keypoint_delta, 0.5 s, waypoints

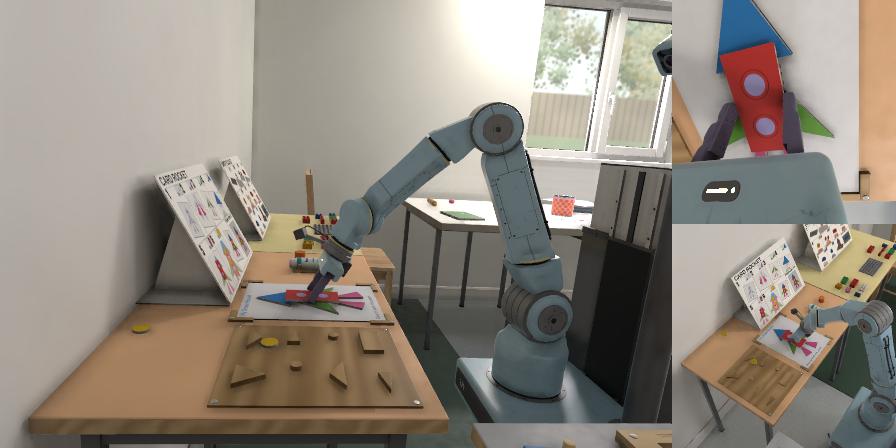R -33 328 934, -51 86 -4, -8 0 100, 55. Base. Camera 349, 1 19 98, 100 -6 0

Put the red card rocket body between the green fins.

R500499500501500485499500515 B500500500
